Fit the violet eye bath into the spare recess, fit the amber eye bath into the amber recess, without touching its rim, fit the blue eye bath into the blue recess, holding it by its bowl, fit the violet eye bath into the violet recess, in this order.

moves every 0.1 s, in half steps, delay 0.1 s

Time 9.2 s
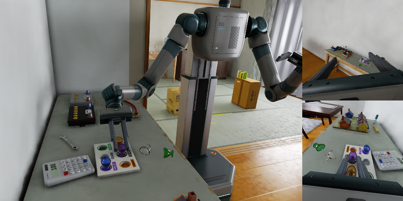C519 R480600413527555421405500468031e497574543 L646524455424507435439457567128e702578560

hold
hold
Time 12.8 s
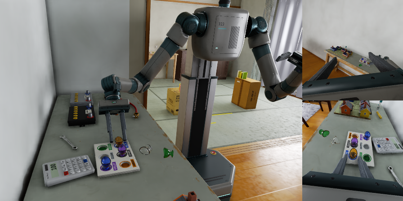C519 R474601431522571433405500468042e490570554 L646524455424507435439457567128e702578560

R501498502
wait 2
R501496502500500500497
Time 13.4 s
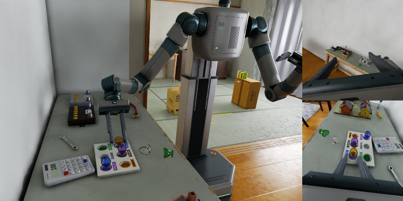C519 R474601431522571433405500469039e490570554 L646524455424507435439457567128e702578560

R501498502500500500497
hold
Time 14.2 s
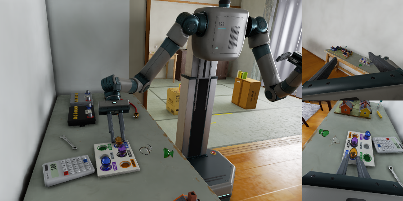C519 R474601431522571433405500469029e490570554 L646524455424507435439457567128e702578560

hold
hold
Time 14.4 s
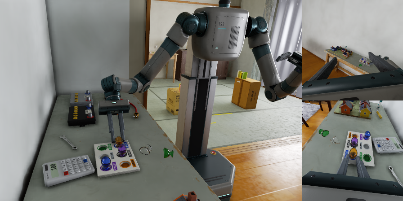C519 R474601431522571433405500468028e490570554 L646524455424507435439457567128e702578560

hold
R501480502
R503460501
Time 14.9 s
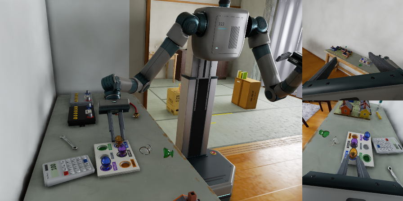C519 R474599431522570433405500469028e489570554 L646524455424507435439457567128e702578560

R524430433e475476430
R534456401e486478406
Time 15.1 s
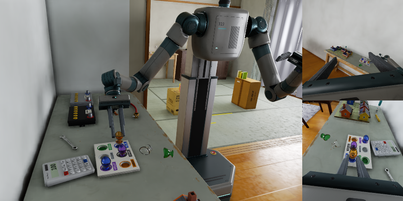C519 R475591428522570432405499469028e486567549 L646524455424507435439457567128e702578560

R541482381
R541496376
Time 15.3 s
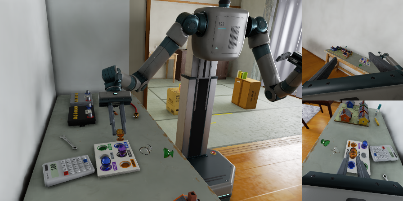C519 R478589420522571433405500468028e486566541 L646524455424507435439457567128e702578560

R536510396
R528522423
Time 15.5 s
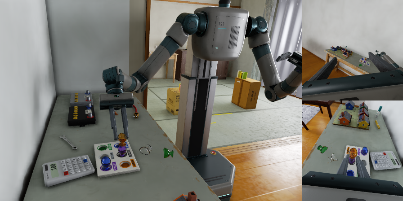C519 R480589412522571433405500468028e486565536 L646524454424507435439457567128e702578560

R516522456
hold
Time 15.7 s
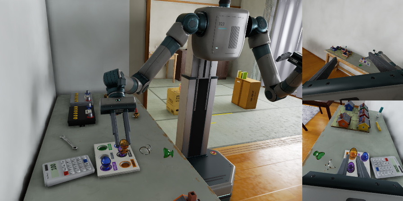C519 R483590404522571433405500468028e488565529 L646524454424507435439457567128e702578560

hold
R503498501500500500500
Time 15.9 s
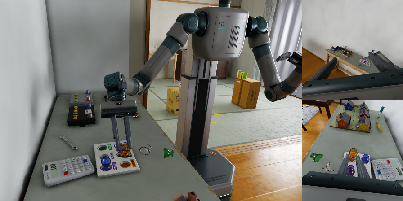C519 R484592402522571433405500468028e489565527 L646524454424507435439457567128e702578560

hold
hold
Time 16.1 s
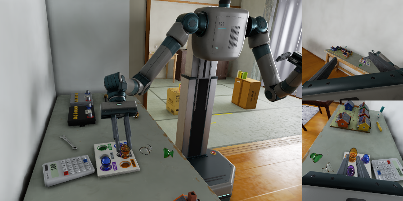C519 R484592402522571433405500468028e490565527 L646524455424507435439457567128e702578560

R501514502
R501530502
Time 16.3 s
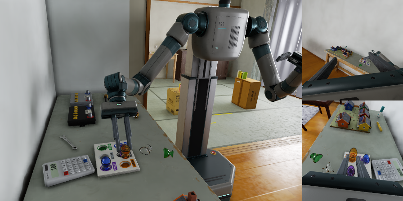C519 R484592402522571433405500468028e490565527 L646524455424507435439457567128e702578560

R501540502
R501538502
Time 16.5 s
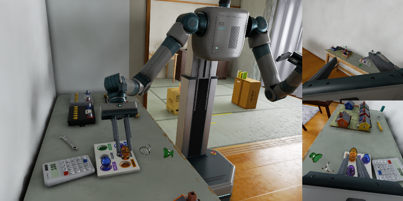C519 R484594402522571433405500468028e490565527 L646524455424507435439457567128e702578560

R501528502
R502522504
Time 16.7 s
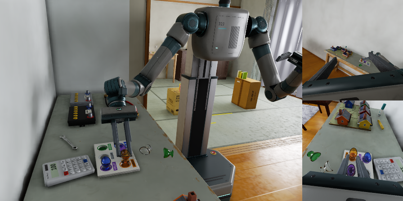C519 R484598402522571433405500468028e492566527 L646524455424507435439457567128e702578560

R501512502
R501508502
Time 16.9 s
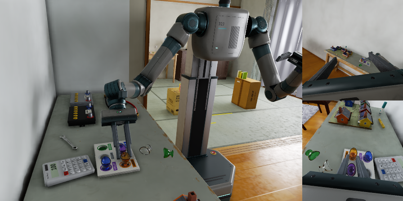C519 R484600402522571433405500468028e492567528 L646524455424507435439457567128e702578560

hold
hold
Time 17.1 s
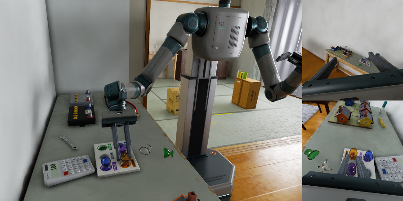C519 R484601402522571433405500468028e492567528 L646524455424507435439457567128e702578560

hold
R502496504500500500514
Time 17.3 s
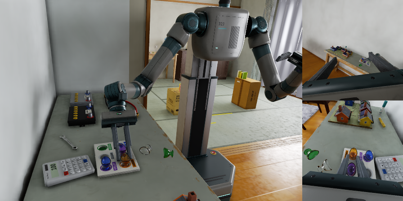C519 R484601402522571433405500468028e492567528 L646524455424507435439457567128e702578560

hold
hold
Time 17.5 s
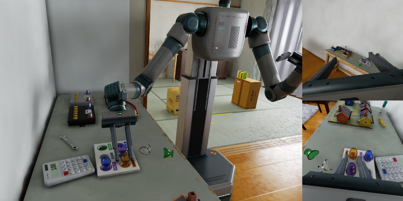C519 R484601402522571433405500468042e492567528 L646524455424507435439457567128e702578560

hold
R501492502
R501468502
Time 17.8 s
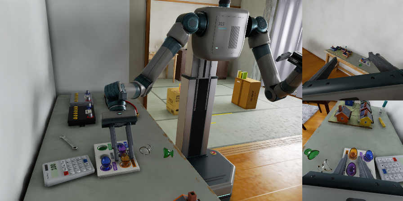C519 R484601402522571433405500468042e492567528 L646524455424507435439457567128e702578560

R494438500497500499500
R466422497e464470487
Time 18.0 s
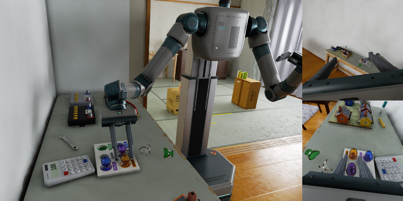C519 R484599402522571433405500468042e492567528 L646524455424507435439457567128e702578560

R434426493497500499500e453458481
R414456486497500499500
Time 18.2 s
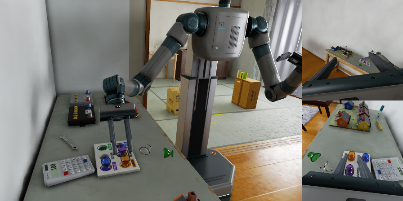C519 R480591401522570432405500469042e488563526 L646524455424507435439457567128e702578560

R412488483 L501498502
R440504486
